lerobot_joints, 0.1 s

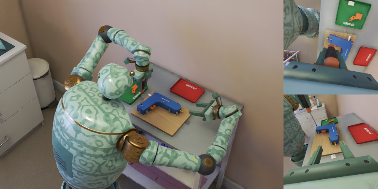R joints 84 45 -53 80 -80 105 -105, 568 -163 119, -25 88 -41, 96 27 -1, 56. L joints 136 24 -82 114 -99 120 -25, 405 59 205, 0 0 -100, 98 22 0, 29. Torso joints 148. Base. Camera -445 -1040 1514, 43 56 -70, 79 -61 0
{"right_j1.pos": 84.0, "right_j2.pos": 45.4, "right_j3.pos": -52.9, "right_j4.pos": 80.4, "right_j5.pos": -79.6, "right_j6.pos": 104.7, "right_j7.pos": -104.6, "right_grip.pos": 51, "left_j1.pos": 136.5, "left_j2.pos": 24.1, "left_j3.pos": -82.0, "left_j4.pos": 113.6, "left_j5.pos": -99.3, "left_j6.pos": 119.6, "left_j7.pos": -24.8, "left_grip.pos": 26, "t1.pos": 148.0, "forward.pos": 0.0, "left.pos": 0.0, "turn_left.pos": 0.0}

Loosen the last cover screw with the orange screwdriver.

{"right_j1.pos": 84.0, "right_j2.pos": 45.4, "right_j3.pos": -52.9, "right_j4.pos": 80.4, "right_j5.pos": -79.6, "right_j6.pos": 104.7, "right_j7.pos": -104.6, "right_grip.pos": 51, "left_j1.pos": 137.8, "left_j2.pos": 24.3, "left_j3.pos": -83.0, "left_j4.pos": 114.2, "left_j5.pos": -97.7, "left_j6.pos": 118.0, "left_j7.pos": -54.0, "left_grip.pos": 0, "t1.pos": 148.0, "forward.pos": 0.1, "left.pos": -0.1, "turn_left.pos": 0.0}
